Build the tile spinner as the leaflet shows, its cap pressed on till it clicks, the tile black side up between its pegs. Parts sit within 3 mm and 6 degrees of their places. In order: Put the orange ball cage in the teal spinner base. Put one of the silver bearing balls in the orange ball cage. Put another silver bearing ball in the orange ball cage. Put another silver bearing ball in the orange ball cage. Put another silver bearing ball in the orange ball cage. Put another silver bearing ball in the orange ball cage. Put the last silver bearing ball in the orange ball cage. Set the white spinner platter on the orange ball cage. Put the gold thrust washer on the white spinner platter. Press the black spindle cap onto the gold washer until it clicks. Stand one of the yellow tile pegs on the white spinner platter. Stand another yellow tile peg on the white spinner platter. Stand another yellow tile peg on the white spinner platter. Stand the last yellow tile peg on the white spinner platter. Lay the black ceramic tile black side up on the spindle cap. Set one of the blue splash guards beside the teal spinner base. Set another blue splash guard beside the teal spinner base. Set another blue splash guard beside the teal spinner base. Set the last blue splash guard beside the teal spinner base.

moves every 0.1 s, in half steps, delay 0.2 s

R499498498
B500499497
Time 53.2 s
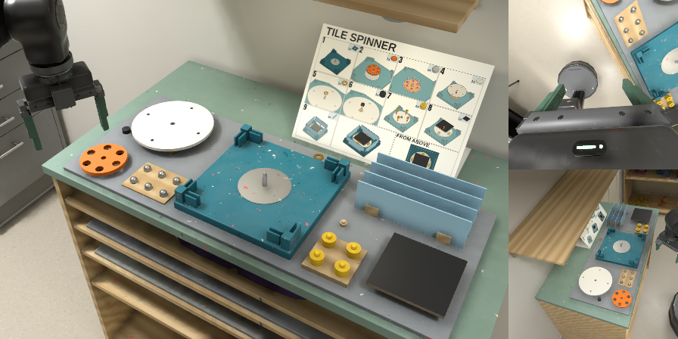C541 R415653453500600500588500548110e403566366

B501498491
B503495482
B504492472
B505490462
R502500499 B506488454
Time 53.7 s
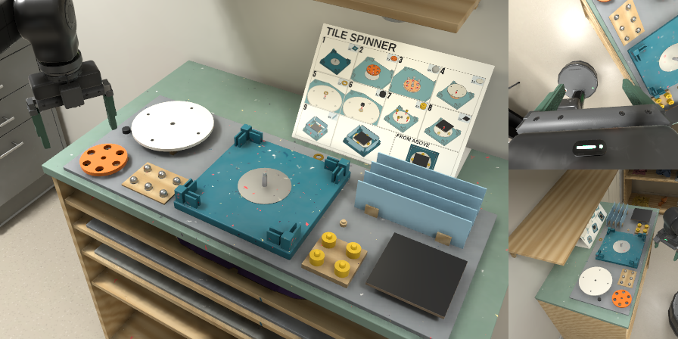C541 R422653454500600500590500543110e406566368

B507486446
B508484439
B508482433
B509481428
B509479423
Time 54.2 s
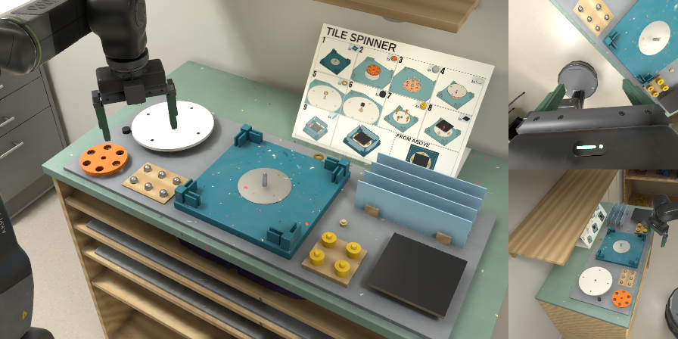C541 R454653456500600500597500524110e420566375

B510478420
B510478418
B510478417
B510478417
B510478419
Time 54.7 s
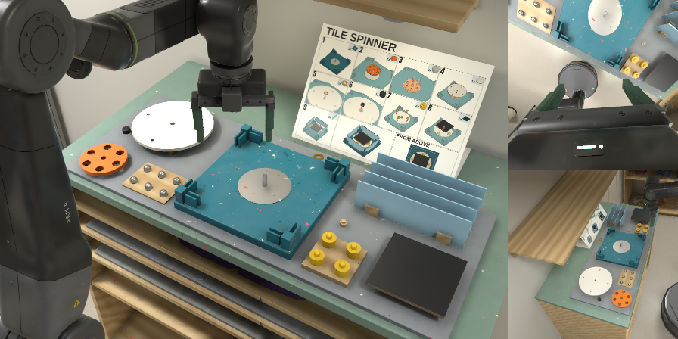C541 R498653447500600500600500494110e441566380

B509479421
B509480424
B509481429
B508482434
B507484441
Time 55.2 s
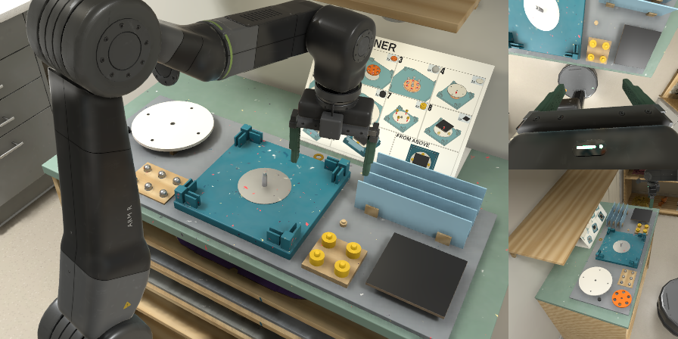C541 R536653427500600500594500466110e463566378

B506486448
B506489456
B505491465
B504493474
B502495483
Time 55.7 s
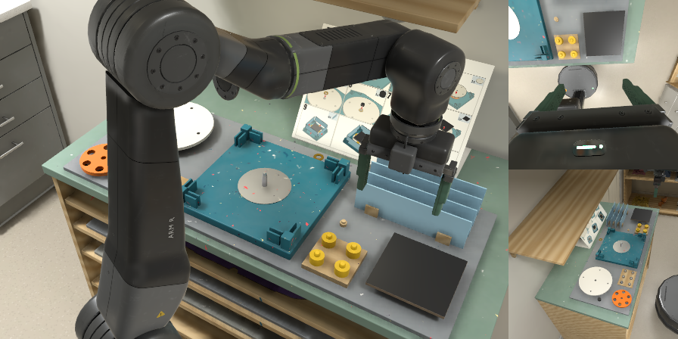C541 R557653408500600500586500449110e476566374

hold
hold
hold
hold
hold
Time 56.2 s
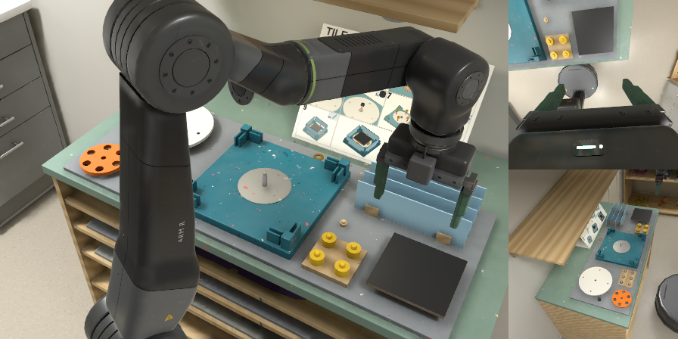C541 R560653405500600500585500447110e478566373

E501500
E515500
E541501
E576502
E608503
E631504
E641504
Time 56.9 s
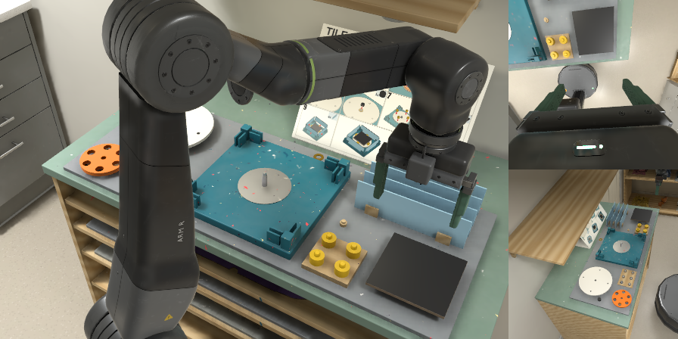C541 R560653405500600500585500447110e478566373

E636504
E617503
E586502
E550501
hold
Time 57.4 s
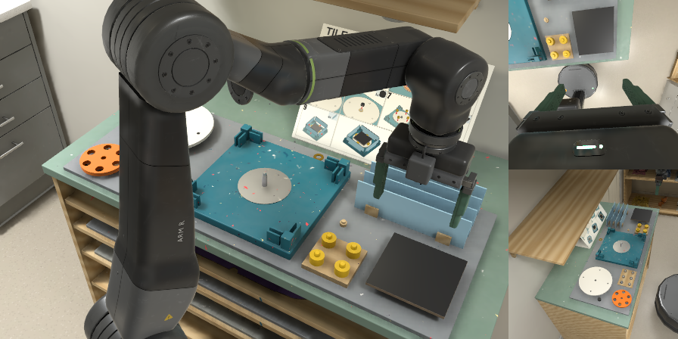C541 R560653405500600500585500447110e478566373

hold
hold
hold
hold
hold
R481504511
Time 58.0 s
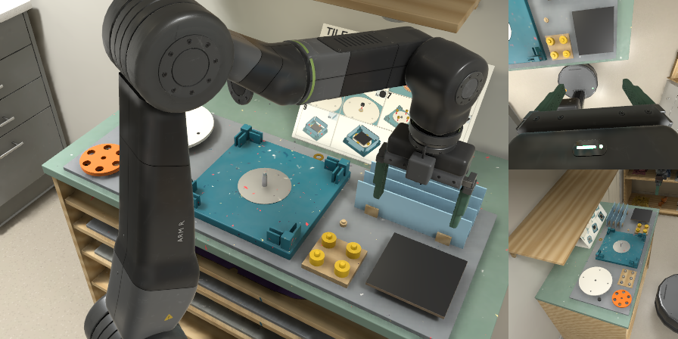C541 R560653405500600500585500447110e478566373

R460510523
R435516540
R416520551
R409524558
R408524556
R411524557
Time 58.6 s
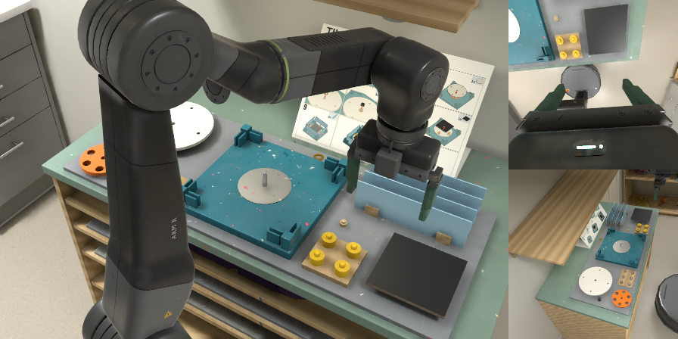C541 R545657414500600500585500447110e470564371

R411524557
R409524558
R409524558
R409524558
R411526557
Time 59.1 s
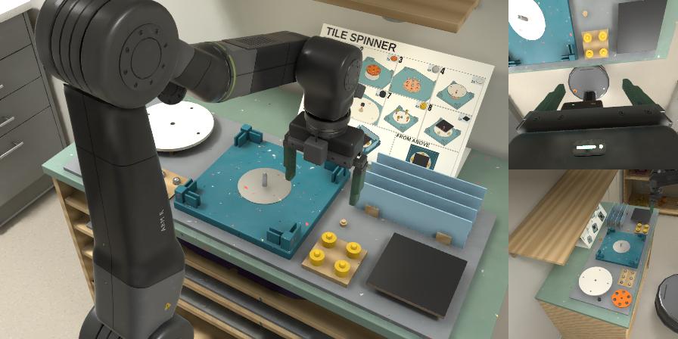C541 R522663430500600500585499447110e463563371

R411526557
R411526557
R409524558
R409524558
R410524560
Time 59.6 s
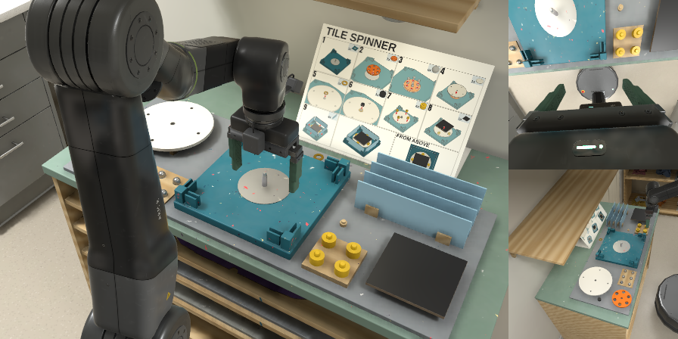C541 R498670445501600500585499447110e461564376

R412524559
R412524559
R412526559
R410526560
R409524558
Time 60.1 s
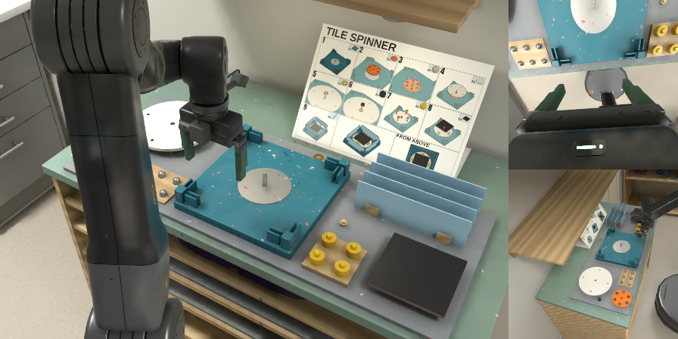C541 R474677461501600500585499447110e456566388

R411524557
R412524559
R412526559
R411526557
R411524557
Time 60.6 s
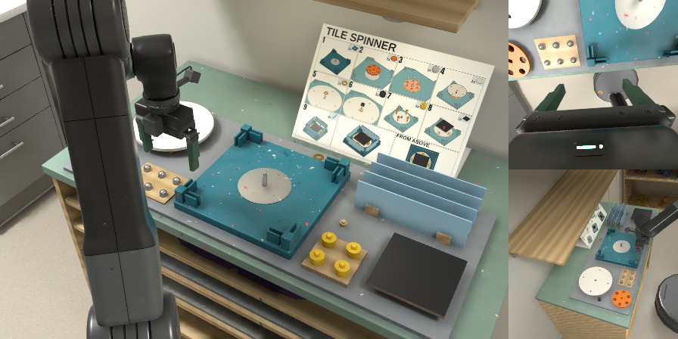C541 R450684476501600500585499447110e447572403

R412524559
R413524558
R412524556
R412524556
R412524556
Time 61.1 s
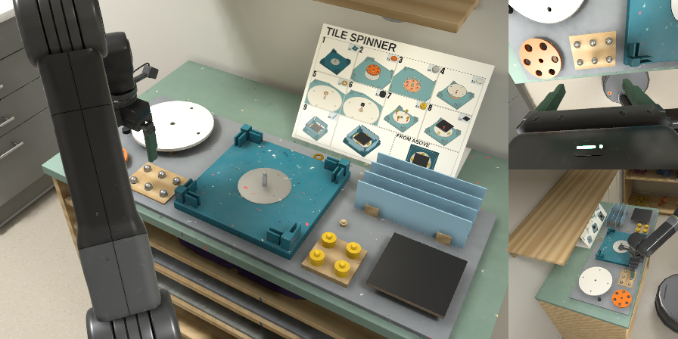C541 R426691492500600500585499447110e435582417

R414526555
R418532550
R435552540
R457568525
R481560511
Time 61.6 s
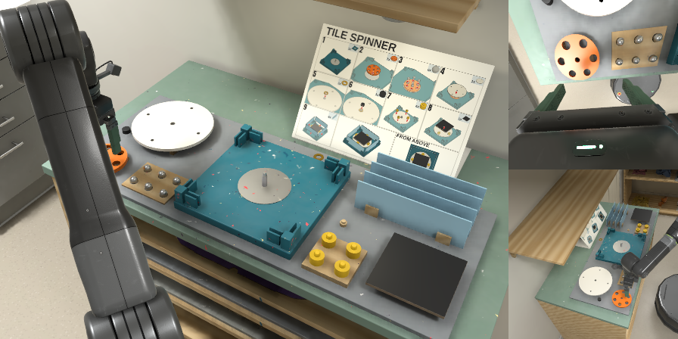C541 R403699507500600500585499447110e422596430

R495540503
R501518497
R502506496
hold
hold
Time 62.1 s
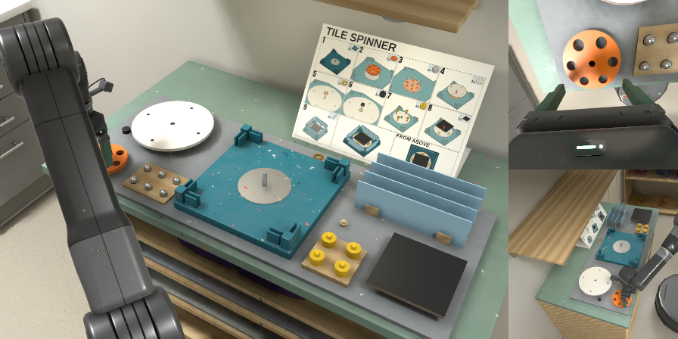C541 R399711510500600500585500447110e419602434

hold
hold
hold
R502496496
hold
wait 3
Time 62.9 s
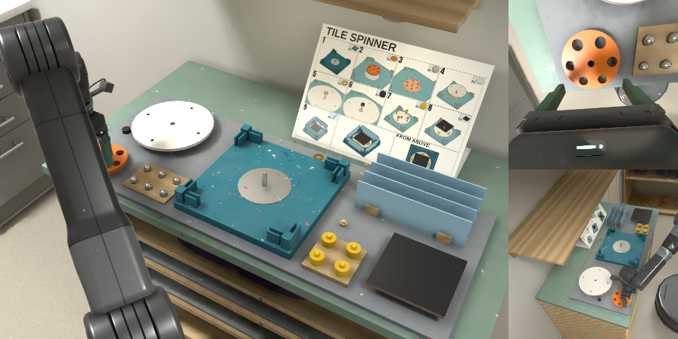C541 R399711509500600500585500447110e420601434

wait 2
R500510500
R501522502
R501530502
R503530501
R502526499
R501520497
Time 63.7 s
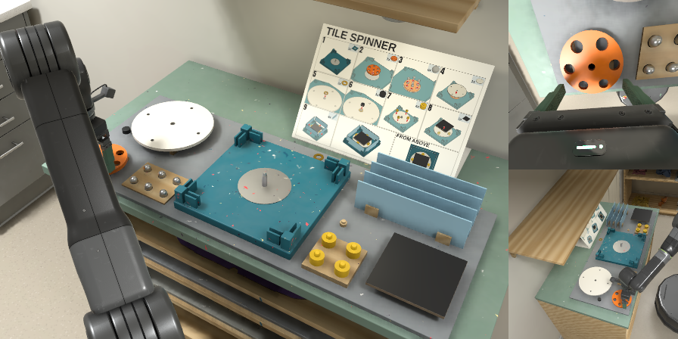C541 R399716510500600500585500447110e419605436

R501510497
hold
hold
R501498497500500500460
R499498498500500500460
R499498498500500500460
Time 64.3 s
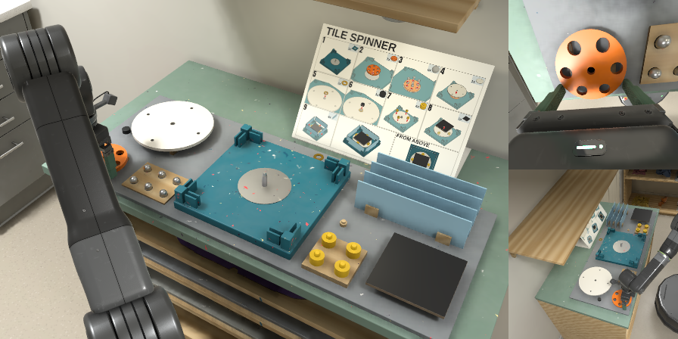C541 R399720510500600500585500447110e418606437

hold
R502498499500500500460
R502496499500500500460
R501498497500500500460
R501498497500500500460
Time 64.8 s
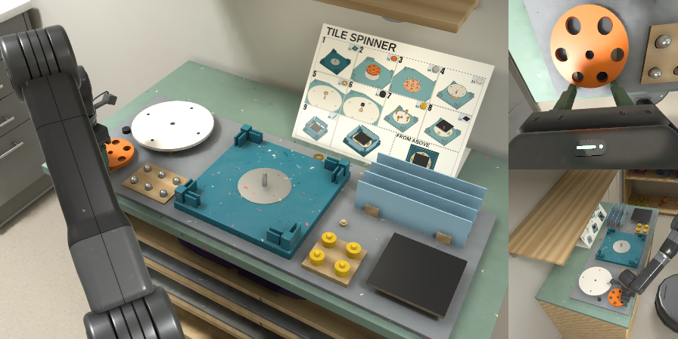C541 R399719510500600500585500447044e418606437

R501498497500500500475
hold
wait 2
R502482499
R505466504
R518458522
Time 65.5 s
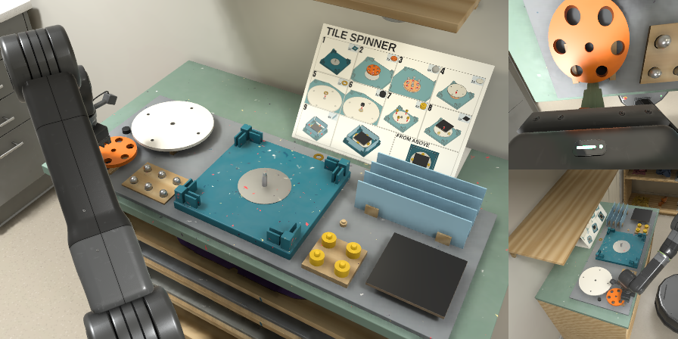C541 R399719510500600499585500447000e418606437

R527464538500500500540
R527476538500500500540
R517484525500500500540
R508490509502500499540
R503496501502500499540
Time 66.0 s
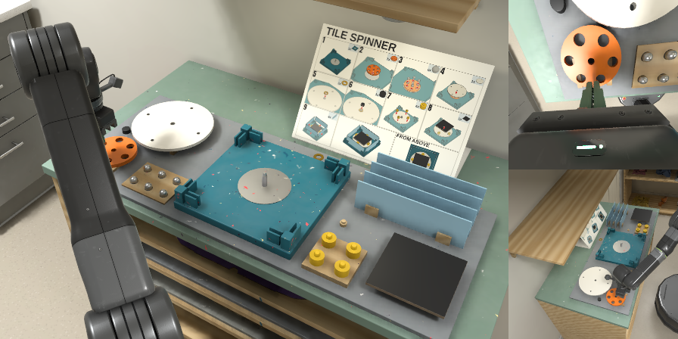C541 R404711517500600499585500447023e422606439

R501498497500500500540
R502498499500500500537
hold
hold
hold
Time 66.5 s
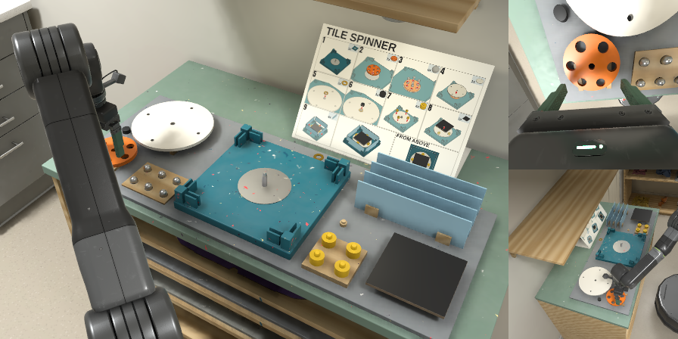C541 R405710519500600500585500447110e422606439

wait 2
R495510496501508502500
R491524493501518502500
R491532493500518500500
R495534496500512500500
R501526497
R504518500
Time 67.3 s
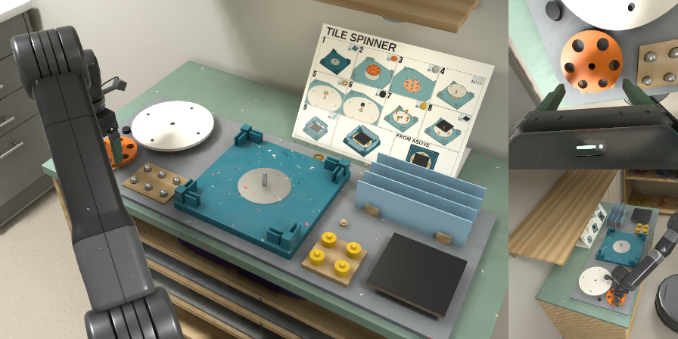C541 R403716518500600500579500439110e420609441

R506508503
R506502506
R505496504
hold
hold
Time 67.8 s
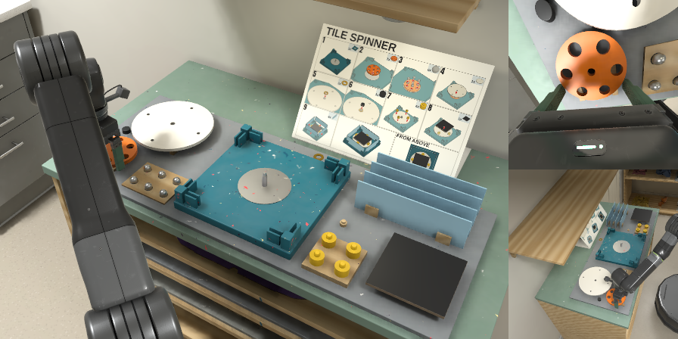C541 R404720519500600500578500438110e421611442

hold
R501498497500500500493
hold
hold
hold
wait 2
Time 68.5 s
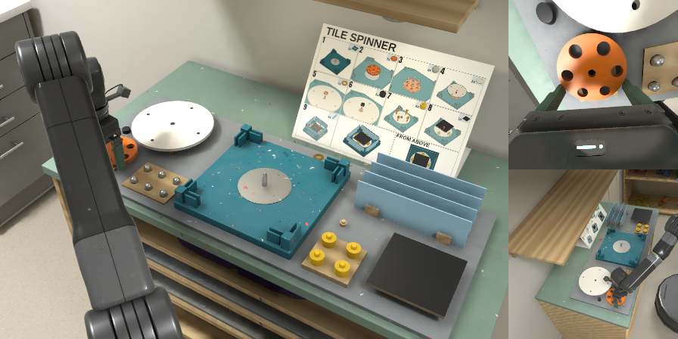C541 R404719519500600500578500438107e421611442

R499498498500500500495
hold
hold
hold
R495498487
R489498477
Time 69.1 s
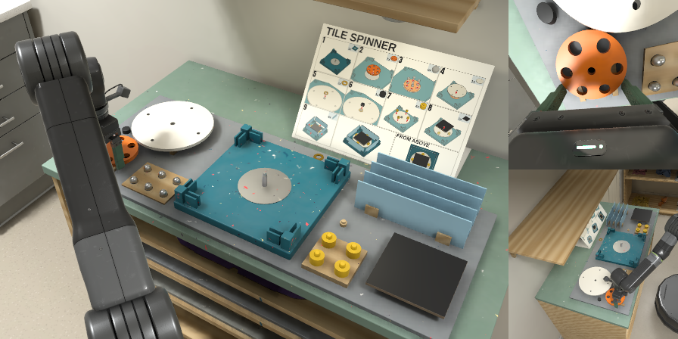C541 R404719519500600500578500438105e421611442

R486498471
R488498475500500500508
R494498485
hold
R501496497
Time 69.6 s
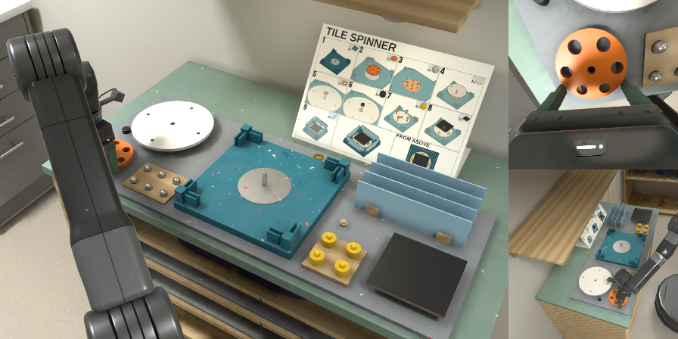C541 R401719514500600500578500438105e419608440

R501498497500500500492
hold
hold
hold
hold
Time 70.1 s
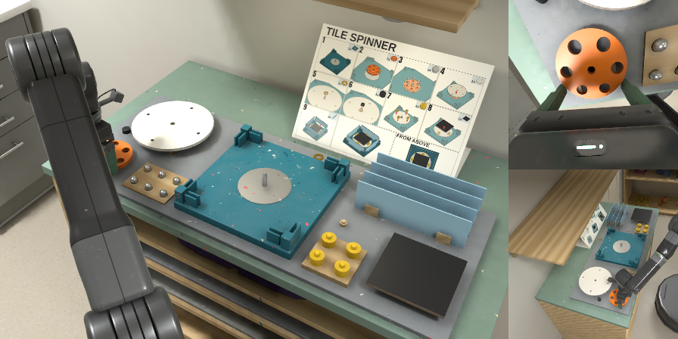C541 R401719514500600500578500438104e419608440

R501498497502500499504
hold
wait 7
R501486497
R501474497
R501470497
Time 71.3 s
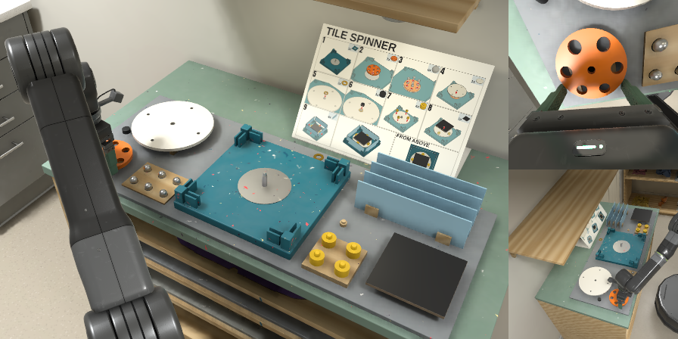C541 R401719514500600500578500438104e419608439

R501474497
R500484500
R500492500
hold
hold
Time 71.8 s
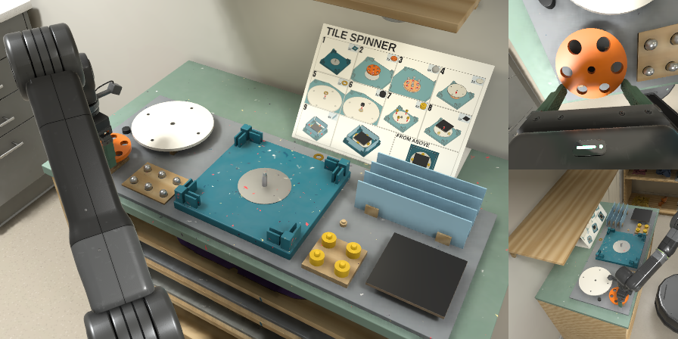C541 R401714514500600500578500438104e420606438

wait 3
R501476497
R506454494
R530440487
R560446476500498500500
R586464468502496499500
R600486465503496498500
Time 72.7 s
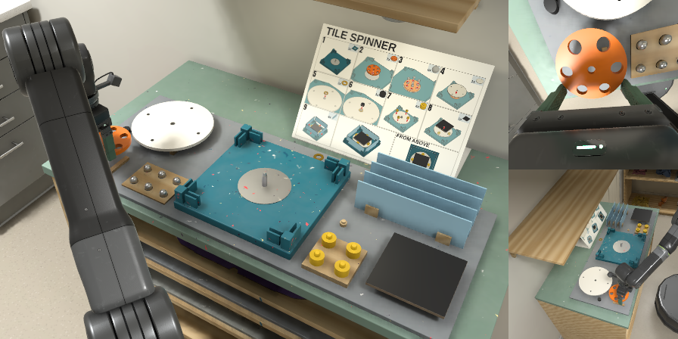C541 R405705513500600500578500438104e424598433

R603498463
R605500462502496496500
R605498462
R605498462503496498500
R605498462503496498500
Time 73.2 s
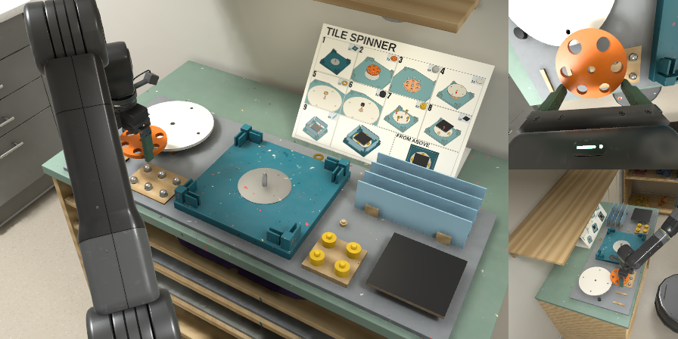C541 R431702504501600503581501441104e438588427

R605498462
R602498461501496497500
R602498461502496496500
R605498462502496496500
R605498462
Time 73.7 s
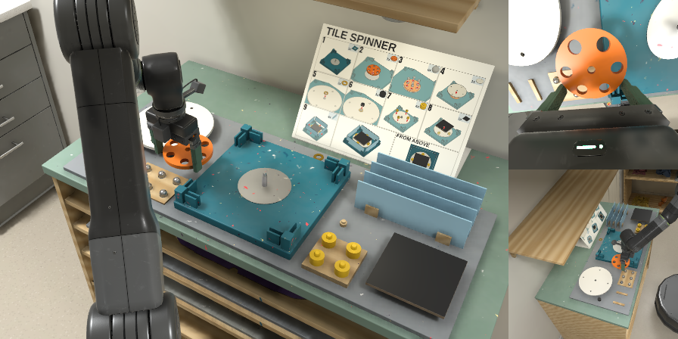C541 R459703494502600505583501444104e451582421

R605498462503496498500
R603498463
R599498463502496496500
R589500466
R560508476
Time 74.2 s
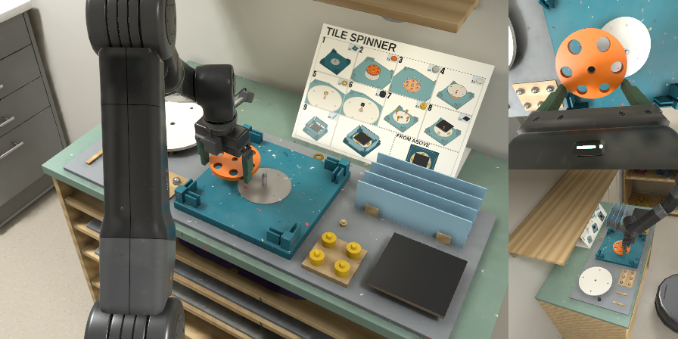C541 R487703485503600507584501446104e464579417

R530514487502500499500
R510510494
R502502496
hold
hold
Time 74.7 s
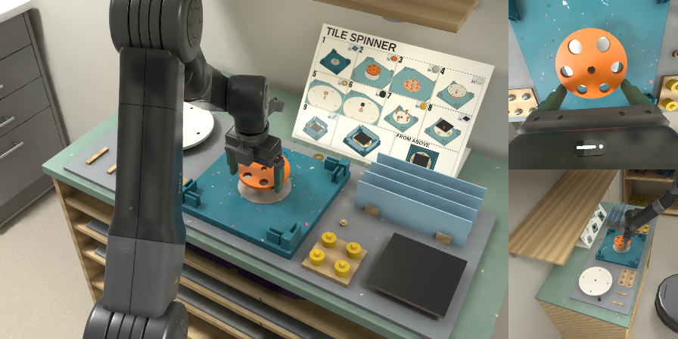C541 R498705480504600508585501447104e468580417

hold
hold
R499498498
hold
hold
R499498498
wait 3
R500506500
R501512502
R500514504
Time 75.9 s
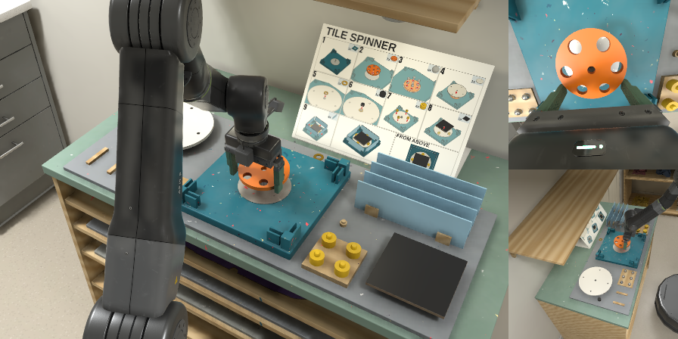C541 R498706481504600508585501447104e468580418

R501512502
R500510500
R499506498
R500504500
hold
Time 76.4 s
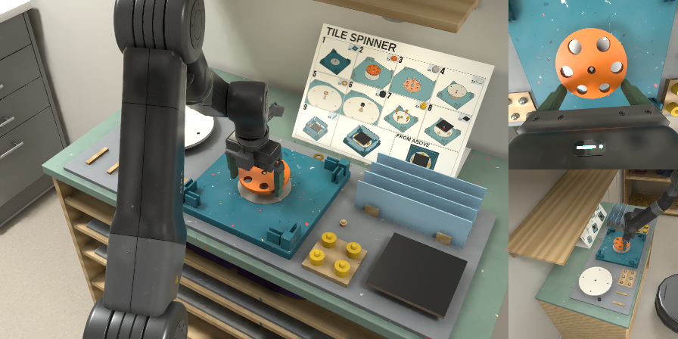C541 R498709482504600508585501447104e468582420

R503500501
R502500499
R502502499
R499504498
hold
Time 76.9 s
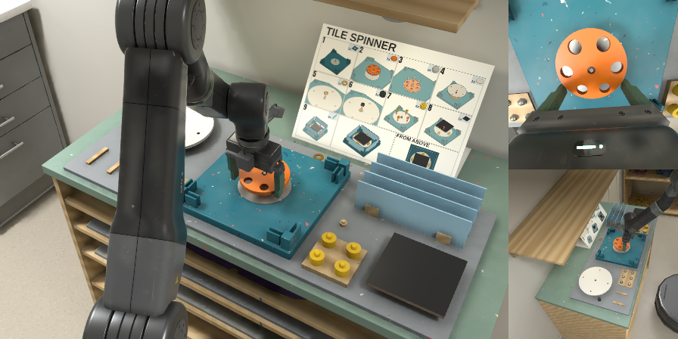C541 R498710482504600508585501447104e469583421

hold
hold
R501500497495498503500
R501504497488498507500
R501512497488500507500
R498518497491500505500
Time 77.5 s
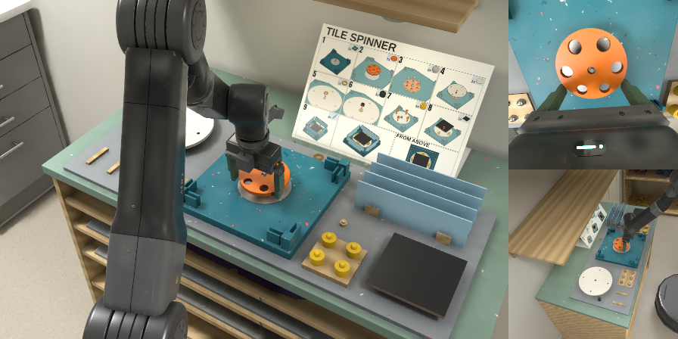C541 R498711482503600505585500448104e470584423

R498518497495500503500
R501514497498500501510
R502508499
R501502497
hold
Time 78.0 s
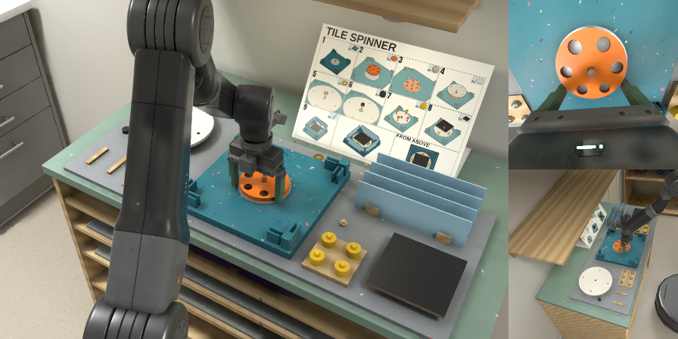C541 R498715482499600499585500448104e471587427

hold
hold
R499476498
R493454500
R468440505
R438442513500500500460
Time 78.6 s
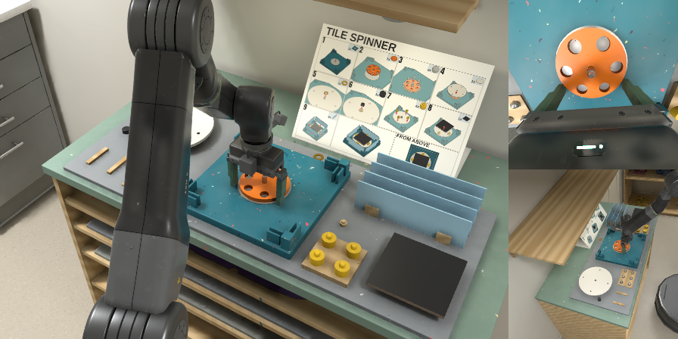C541 R498712482499600499585500448110e470585424

R412462519500500500460
R397488521500500500460
R392500522
R390500523500500500460
R391498524500500500461
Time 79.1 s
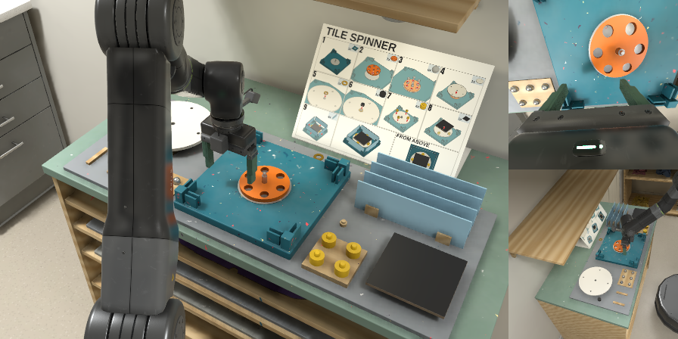C541 R478703486500600499585500448078e458582421

R393498523
R394498521
R392498522
R392500522
R395504522
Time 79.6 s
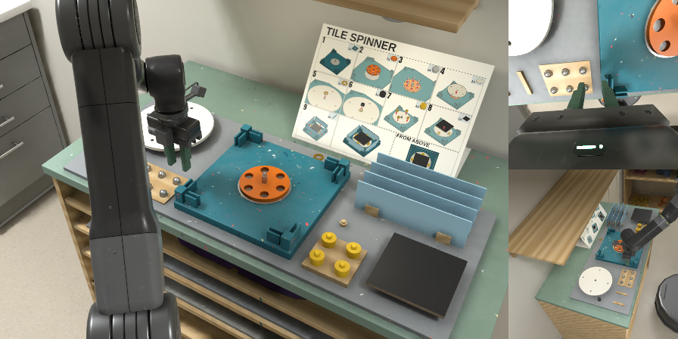C541 R449703493501600499585499448031e444584423

R412524519
R432546514
R462550506
R487538501
R501518497
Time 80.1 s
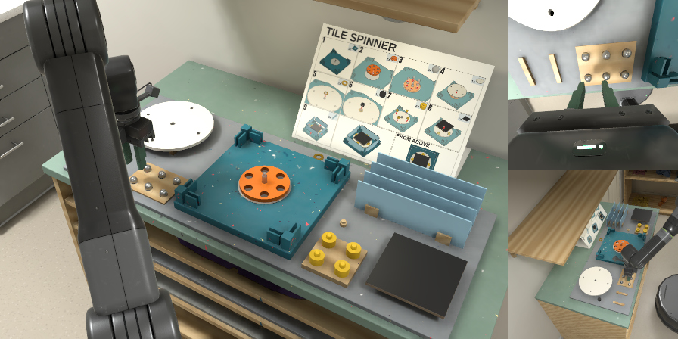C541 R426710499501600499585499448031e432592429

R503504498501500502500
hold
R501498497
R501500497
R501512497
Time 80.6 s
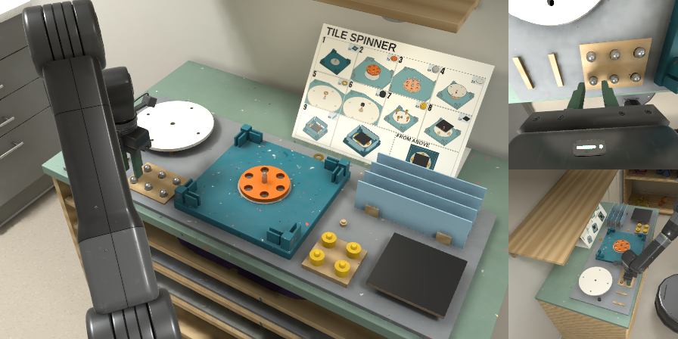C541 R425714499500600499585500448031e432593430

R502524496
R502528496
R503522498
R502512499
hold
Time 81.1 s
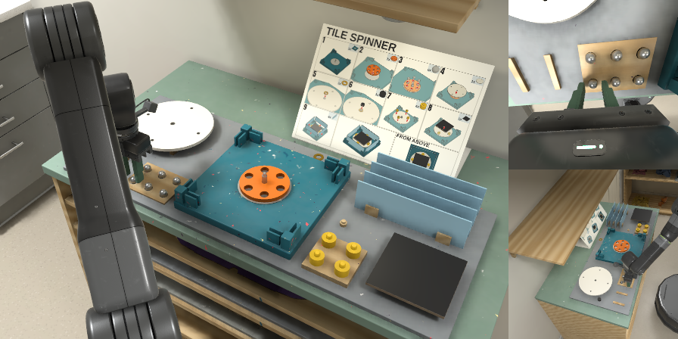C541 R425719498500600499585500448031e431595433

hold
R501498497500500500469
hold
hold
hold
hold
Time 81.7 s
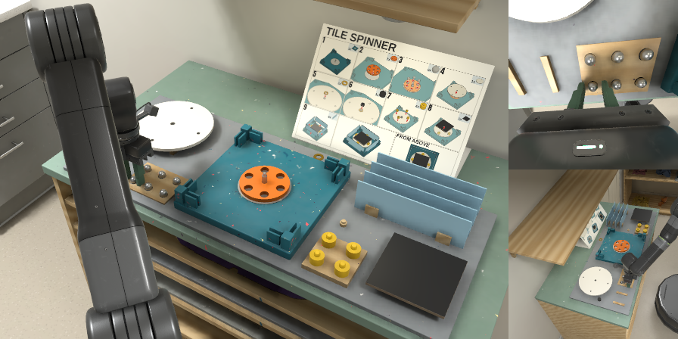C541 R425720499500600499585500448018e431596433

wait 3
R501474497
R503450498
R520424495
R545416494
R577436492
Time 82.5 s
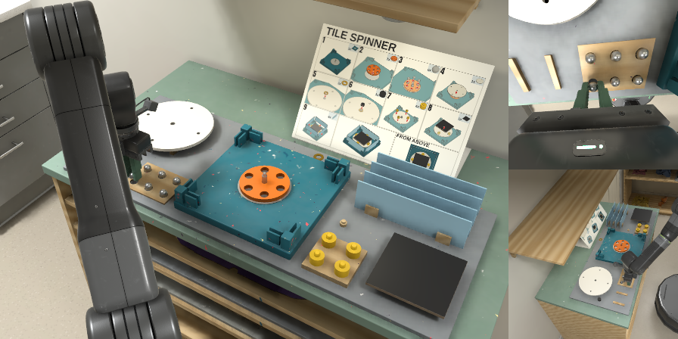C541 R426713499500600499585500448017e434591429

R600470492
R612492493
R613498492
R613498492
R613498492
